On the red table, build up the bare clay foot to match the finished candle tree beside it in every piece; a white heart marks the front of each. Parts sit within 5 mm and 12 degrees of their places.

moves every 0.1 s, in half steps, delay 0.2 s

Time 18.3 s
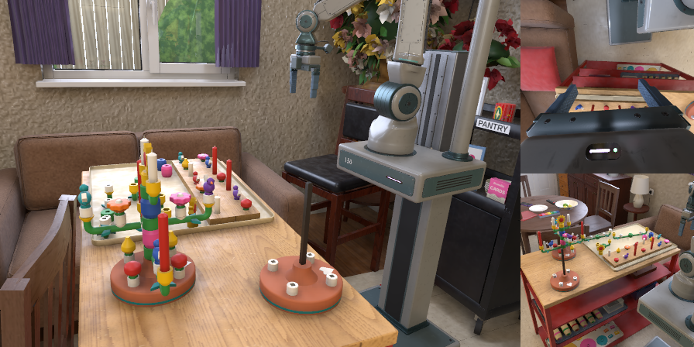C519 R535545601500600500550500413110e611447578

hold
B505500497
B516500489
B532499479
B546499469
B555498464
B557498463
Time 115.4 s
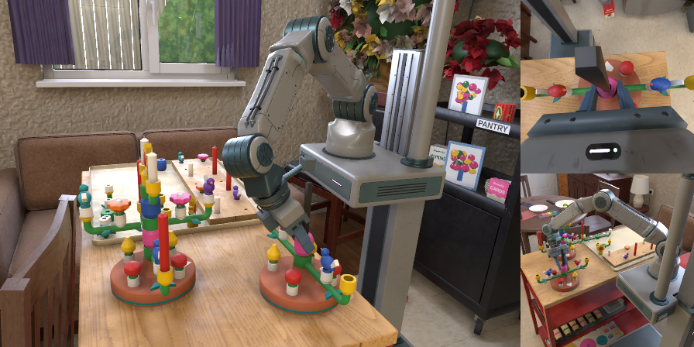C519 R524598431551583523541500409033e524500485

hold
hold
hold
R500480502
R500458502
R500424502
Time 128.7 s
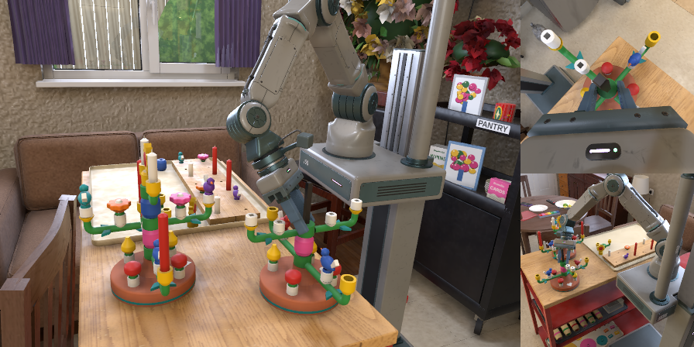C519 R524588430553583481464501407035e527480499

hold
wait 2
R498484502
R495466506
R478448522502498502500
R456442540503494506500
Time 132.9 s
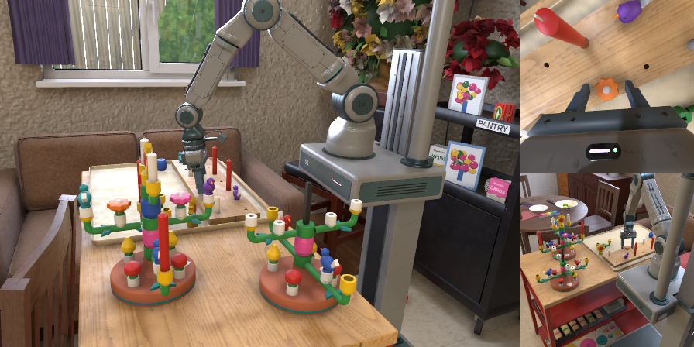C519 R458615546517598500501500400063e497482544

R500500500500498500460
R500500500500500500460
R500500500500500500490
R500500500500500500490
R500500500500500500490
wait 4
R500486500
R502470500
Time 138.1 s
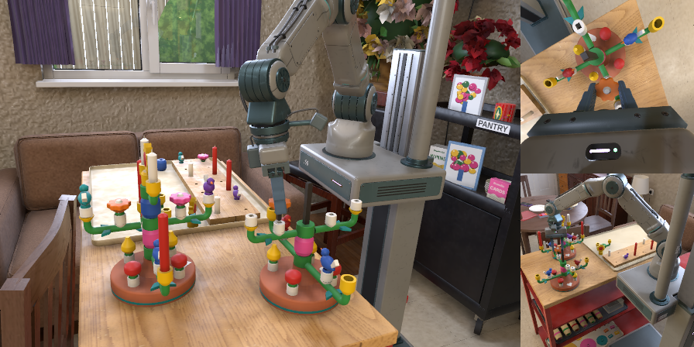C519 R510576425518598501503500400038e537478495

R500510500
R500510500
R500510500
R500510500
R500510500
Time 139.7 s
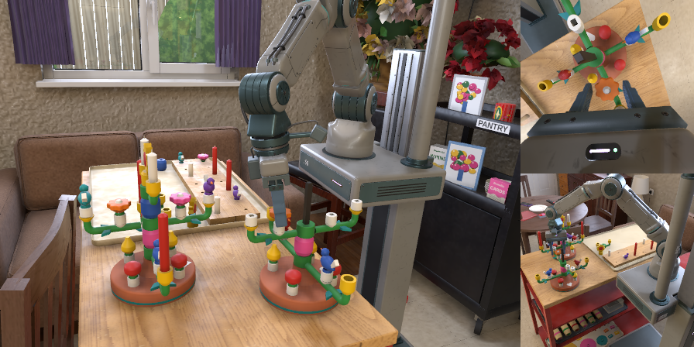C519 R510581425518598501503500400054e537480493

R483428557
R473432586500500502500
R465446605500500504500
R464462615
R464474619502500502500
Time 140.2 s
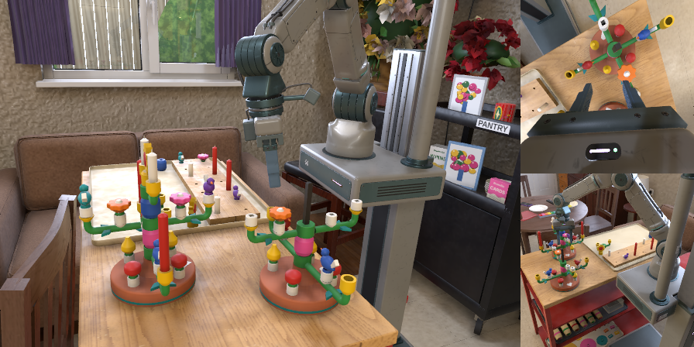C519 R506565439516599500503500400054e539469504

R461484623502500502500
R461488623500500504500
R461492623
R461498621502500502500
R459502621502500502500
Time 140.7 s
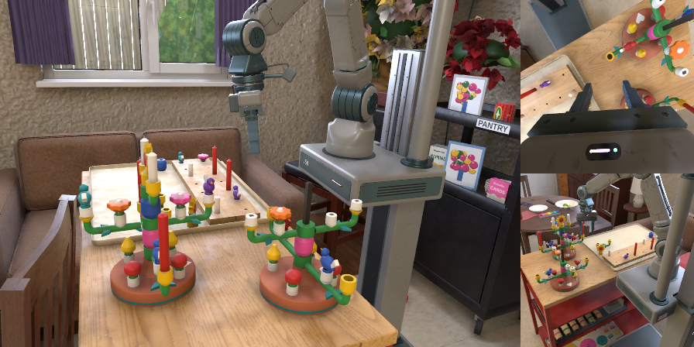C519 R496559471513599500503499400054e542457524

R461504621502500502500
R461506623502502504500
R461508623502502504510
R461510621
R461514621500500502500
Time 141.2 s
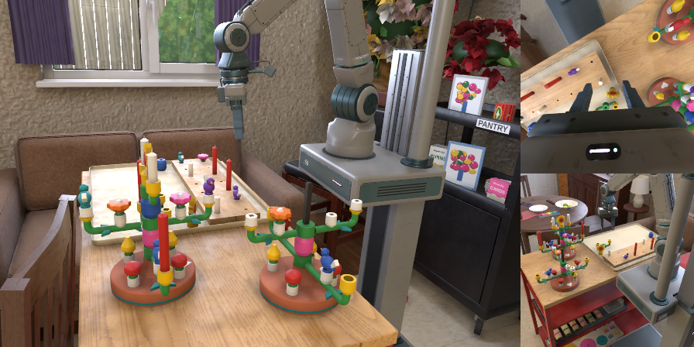C519 R485560503510599500502500400054e545452538

R459516621500500504500
R459516621
R462518619502500502500
R462522619502500502500
R461524621502502504500
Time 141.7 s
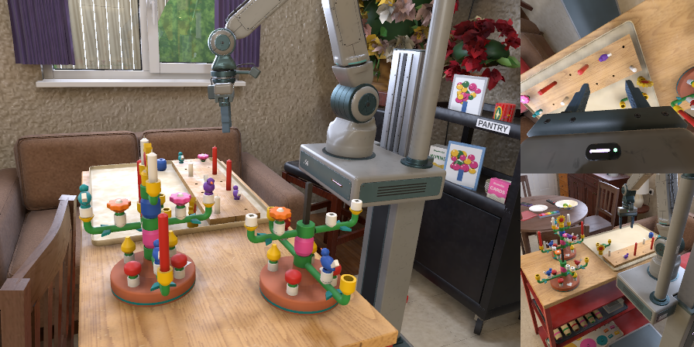C519 R475563536508600500502499400064e542451546

R462526619
R462528619500500504500
R460530617500500504500
R462532619
R462534617502500504500
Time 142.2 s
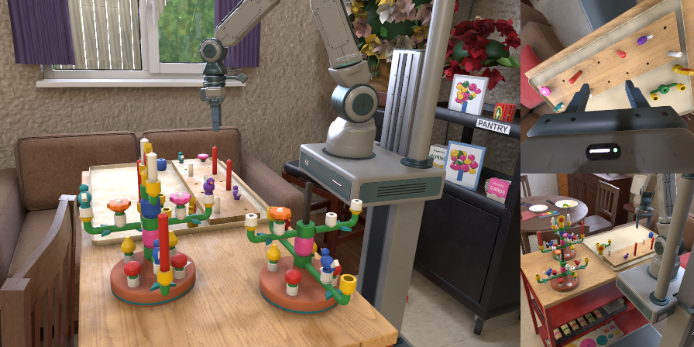C519 R465571568505600499502499400064e531455552

R462538617e440536539
R462542615502502504500
R462546613500502504500
R464552611
R465560607502500504500
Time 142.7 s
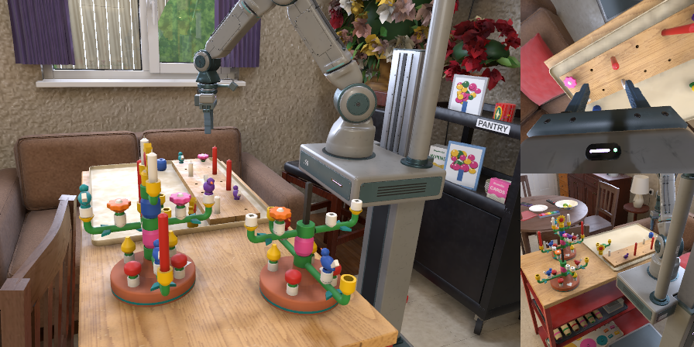C519 R455581599503600500501500400064e515464563

R465568599502500504500
R471576586
R476582568500500504500
R484568541
R492546517
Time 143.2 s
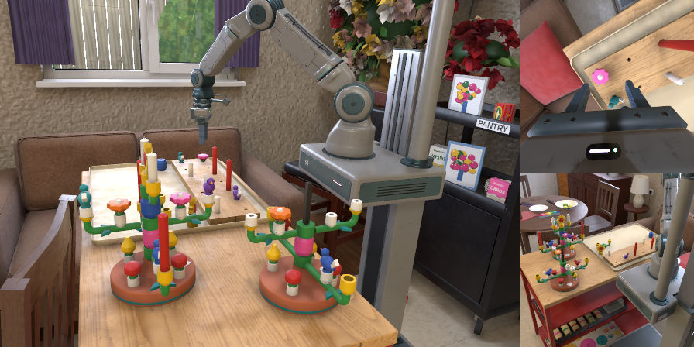C519 R447599625501600500501500400064e501481581

R498522502
R500508498
hold
hold
hold
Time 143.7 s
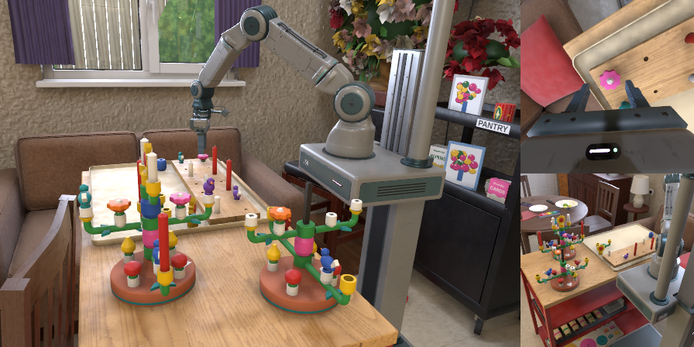C519 R446608629500600500501500400064e496489586

hold
hold
R498500498
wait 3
R504506496500502500500
R509516493
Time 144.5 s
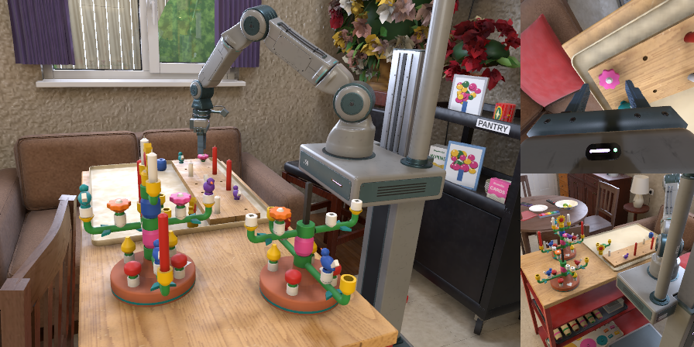C519 R446608629500600500501500400064e496489586

R508526495
R504532496
R502526498
R500516500
hold
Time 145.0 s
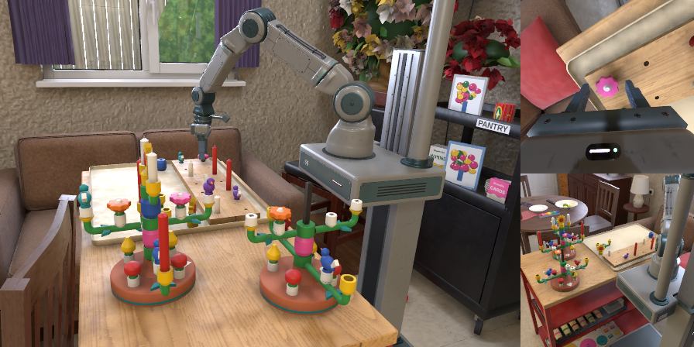C519 R447613628500600500501500400064e495491587

R500504500
R500500500500500500460
R500500500500500500460
R500500500500500500460
R500500500500500500490
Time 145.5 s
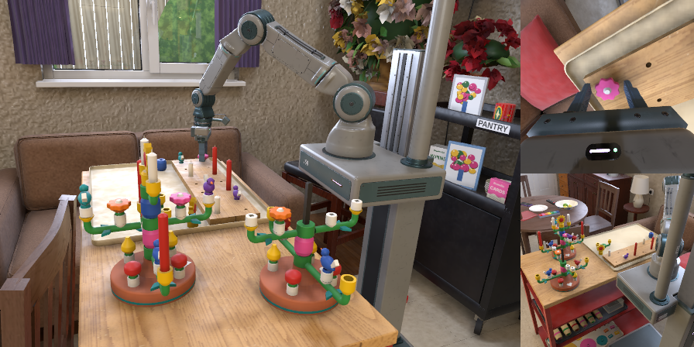C519 R447615628500600500501500400043e494492587

R500500500500500500490
R500500500500500500490
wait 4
R500486500
R502468498
R502444498
R503426494
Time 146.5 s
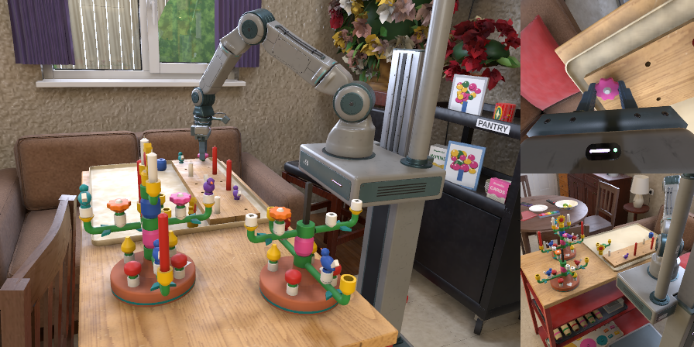C519 R447613628500600500501500400038e495492587

R512410475
R524404450
R537410423
R544422405500498498500
R549436396
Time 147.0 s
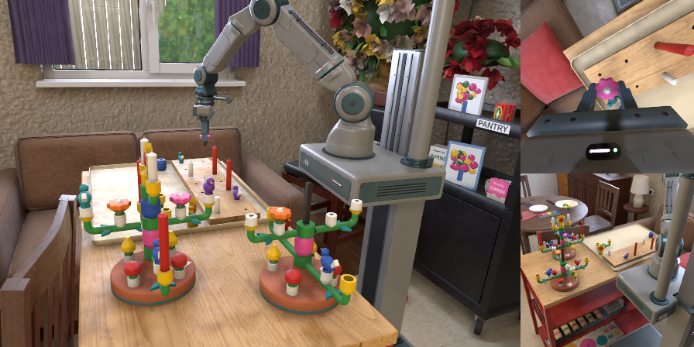C519 R451591621499600500501500400038e503478580

R550446390
R552454388e570448436
R554460386
R554464384
R554466384
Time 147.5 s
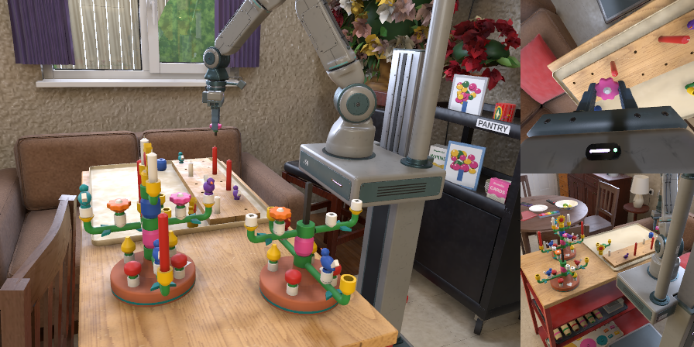C519 R463576592500600500501500400038e522460563

R554470382
R554472382
R554474382
R554478382
R556480382
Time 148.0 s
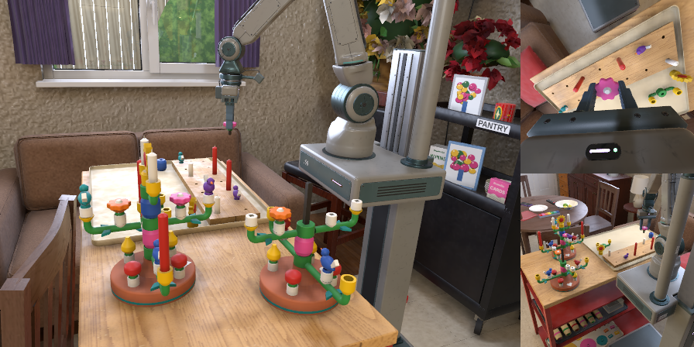C519 R477567561500600500501500400038e542451554

R554480382
R554482384500498500500
R554486382
R554488382
R554488380
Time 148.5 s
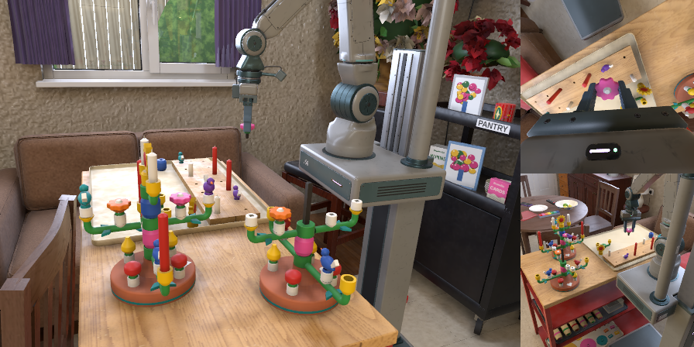C519 R492562530499600501502501400038e557448552

R554490380
R554492380
R554494380
R552496380
R552500380
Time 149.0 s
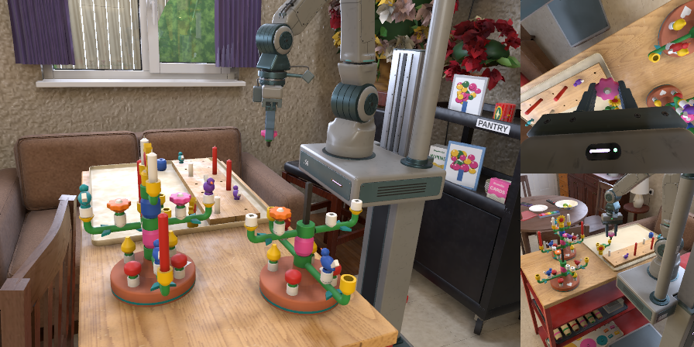C519 R507559498500600501502501400038e559448547

R554504380498498500500
R554506380
R554510380
R552516380e489526419
R552524384e493532415
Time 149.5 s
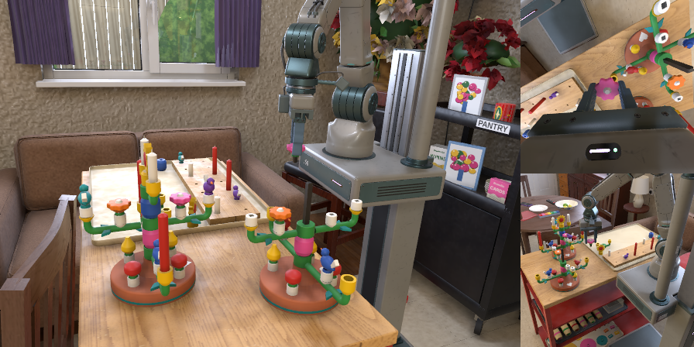C519 R521560466500600501503501400038e555451534

R549538392
R542548407
R525548438
R511540471
R503522494
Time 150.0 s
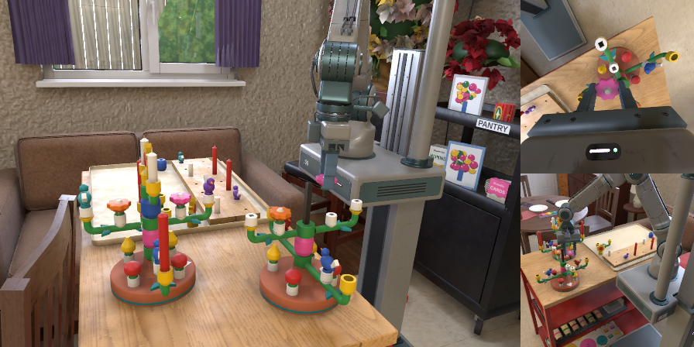C519 R534570438500600501503501400038e552460512

R500508500498500498500
hold
hold
hold
hold
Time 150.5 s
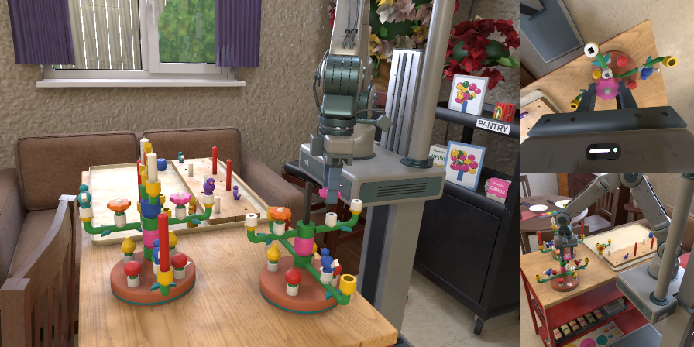C519 R534574436500600500503500400038e551463507

R500498502
hold
hold
R500500502
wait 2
R502500500
R506500499
R508502499500500502500
R510504499
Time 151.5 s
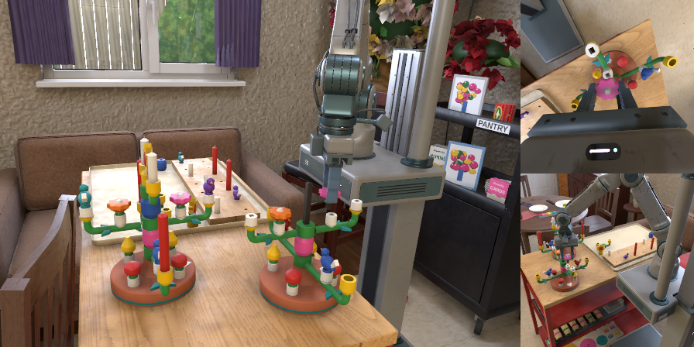C519 R535574437500600500503500400038e551463507

R508508501
R504510500
R500510500
R500510500
R500510500
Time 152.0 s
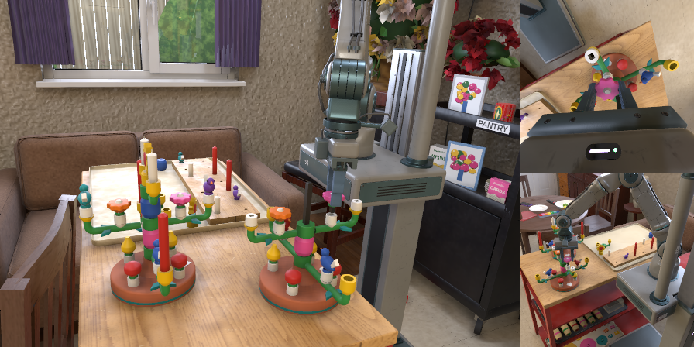C519 R537576436500600500503500400038e552463506

R500510500
R500512500
R500512500
R500510500
R500508502
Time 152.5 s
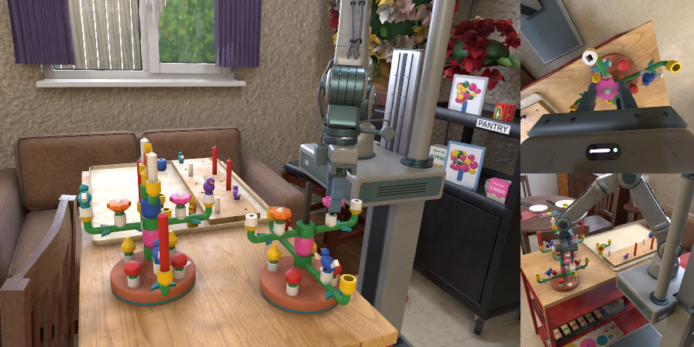C519 R537579436500600500503500400038e552464505

R500506502
hold
R500500500500500500516
hold
hold
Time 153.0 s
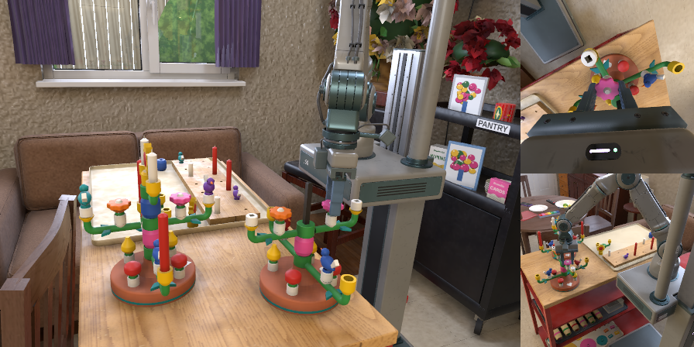C519 R537580436500600500503500400038e551465504

hold
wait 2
R500482502
R495464510500502500500
R479448534500508500500
R462446565500516500500
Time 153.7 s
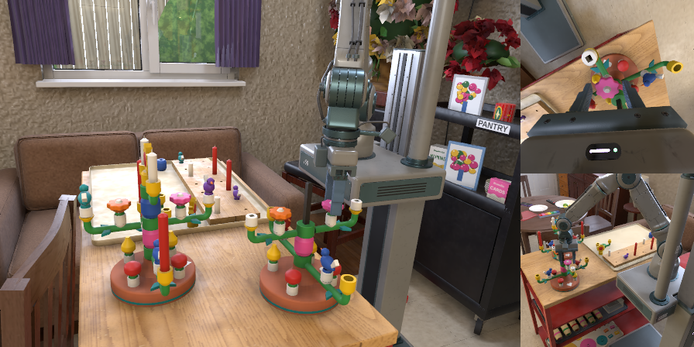C519 R536578436499600500503500400054e552465504

R446454590500520500500
R439466605500522500500
R434478611500522500500
R432488613502522500500
R432494613502522498500
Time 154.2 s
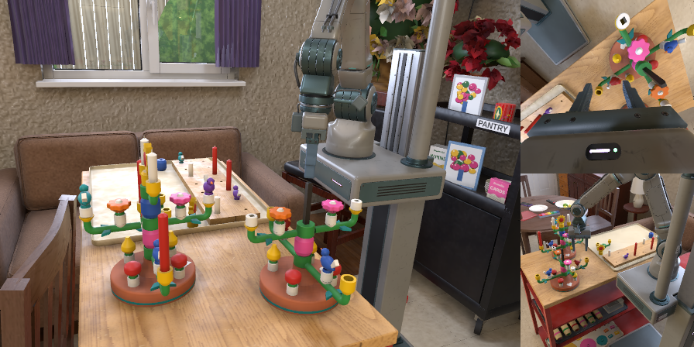C519 R524566457499600499487499401054e553455521

R432498613502522498500
R434500613500520500500
R434502613500520500500
R432504613502520500500
R432508611502522500494
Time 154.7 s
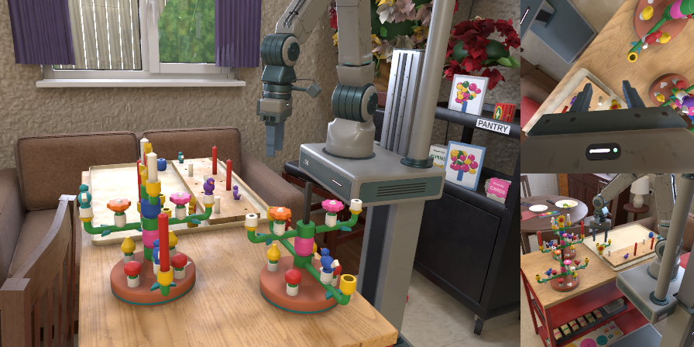C519 R506565487500600499467499405054e553450537

R432510611500522500500
R434510613500520500500
R432512613502520500500
R432514611502520502500
R432516611502520502500
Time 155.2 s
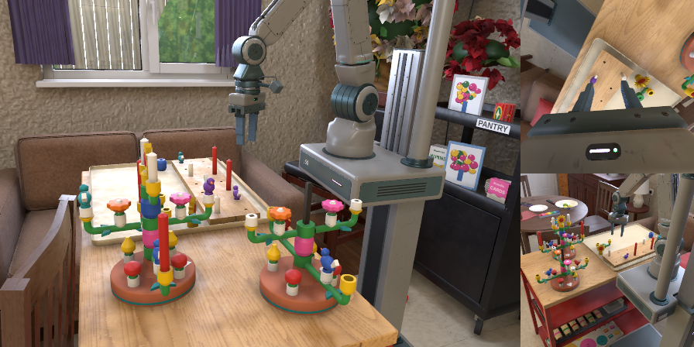C519 R489567517500600499450500413048e550449544

R432516611500520500500
R432518611500520500500
R432520611500520500500
R432522611502520500500
R432524611502520500500
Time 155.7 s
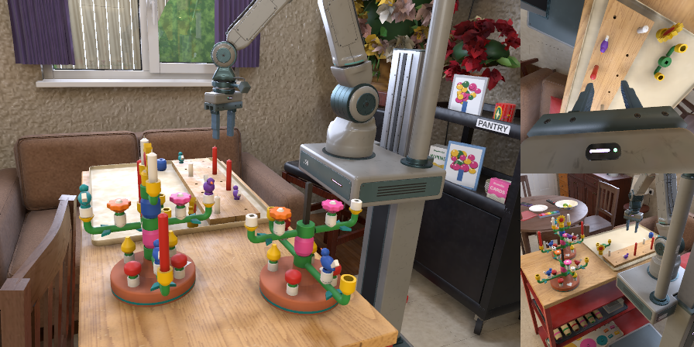C519 R471572547500600499435500424048e538452547

R432526611500520502500
R434526609500520502500
R434528609500520500500
R434532609502520500500
R434536609502520500500
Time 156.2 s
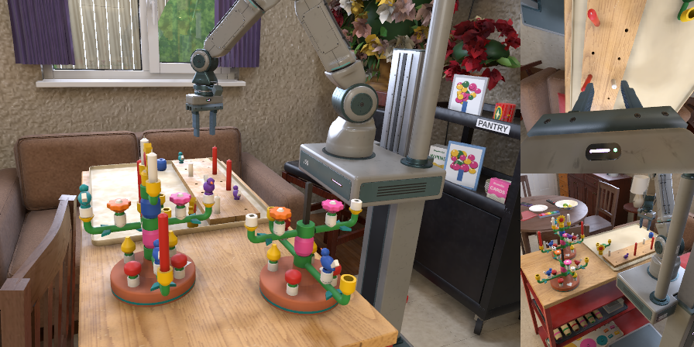C519 R453579577500600500422500437048e519461553

R435538607500520502500
R435544605500520502500
R437552603500520502500
R444562594500518502500
R451566578500516500500
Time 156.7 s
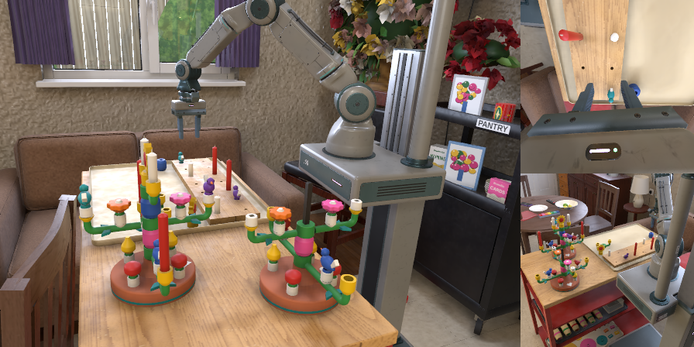C519 R436589605500600500412500453048e500477566

R468558549
R484544523502504502500
R496522504
hold
hold
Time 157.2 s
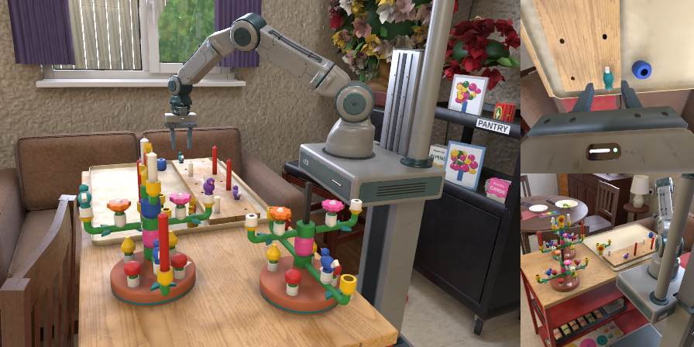C519 R428604620500600500408500461048e489496578

hold
R500500500
hold
R498508500
R498520500500498500500
R496534500
R496544502
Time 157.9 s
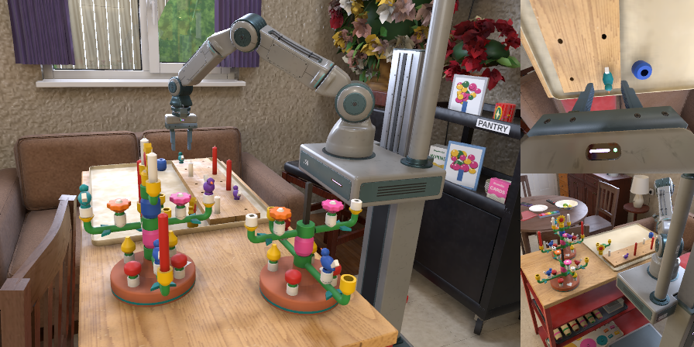C519 R428605620500600500408500461048e489497578

R498542502
R500532500
R500518500
hold
hold
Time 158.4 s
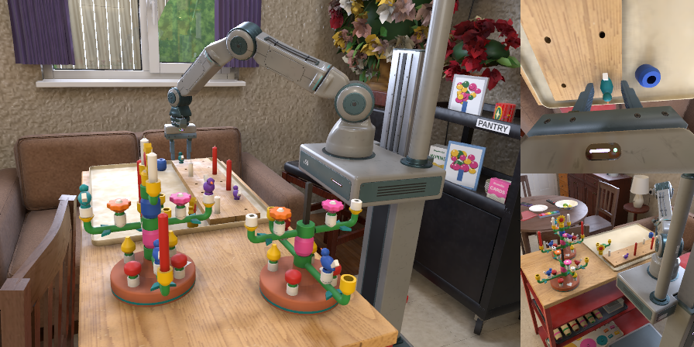C519 R427614620500600500408500460048e486503579

R500498500500500500460
R500500498500500500460
R500500500500500500464
hold
R500500500
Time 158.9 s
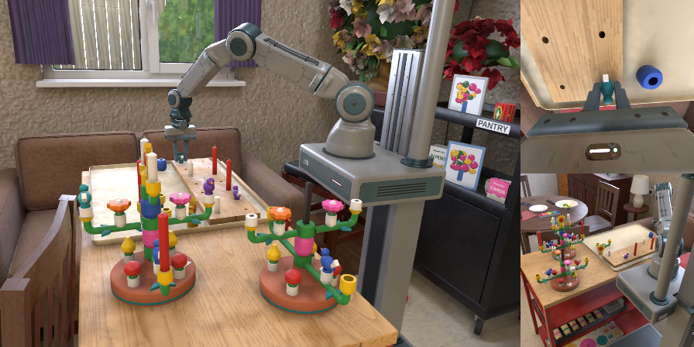C519 R427615620500600500408500460022e486503579

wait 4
R500500498
hold
hold
hold
R500486500
R500470500
R500448498
R503434494
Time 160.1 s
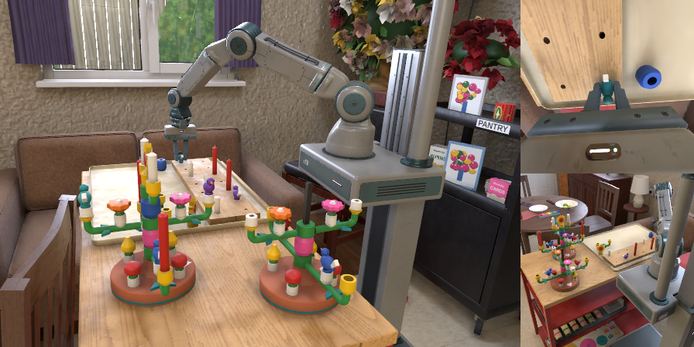C519 R427614620500600500408500460022e486503579

R510422475
R521420448
R529426418
R539436401
R541446391
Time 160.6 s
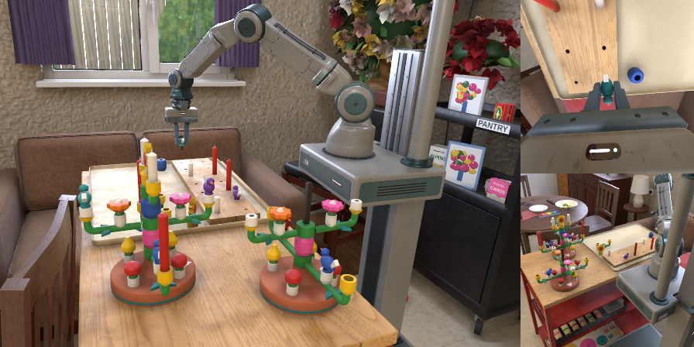C519 R430595612499600500408499461022e492490573

R544452387
R544458383
R544462383
R544466381500498498500
R542468381
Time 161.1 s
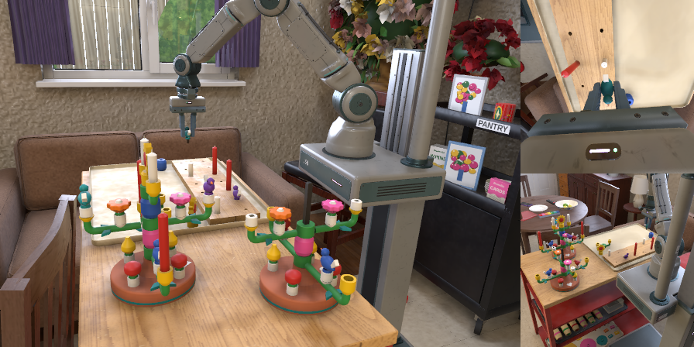C519 R440582583499600500408499461022e506472556

R542470383
R544472383
R546474382
R544476381
R544478381
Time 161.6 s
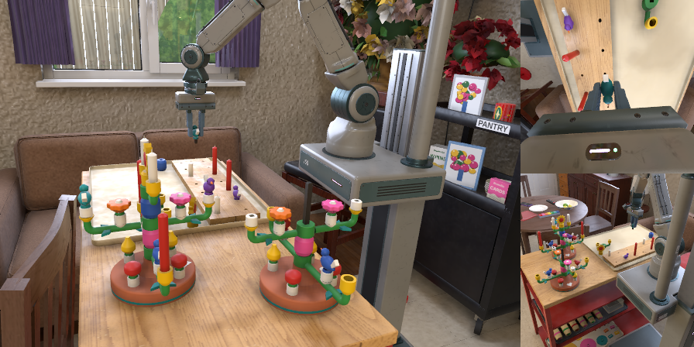C519 R452573551500600501408500460022e521461543

R544478381
R544480381
R544480381
R544482381
R545482379
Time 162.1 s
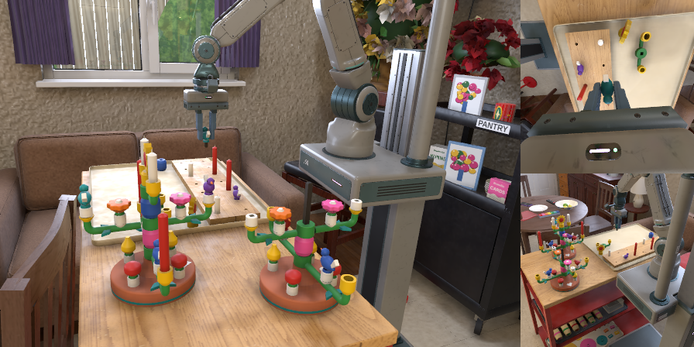C519 R463568519500600501408500460022e534457534

R545484379
R545486379
R545488379
R545488379
R544492381
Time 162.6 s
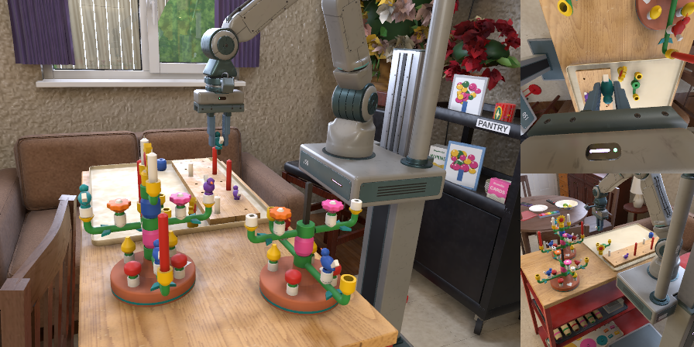C519 R475563487500600501408500460022e541457525

R545492379498498500500
R543496379
R543498379
R545502379
R545506379
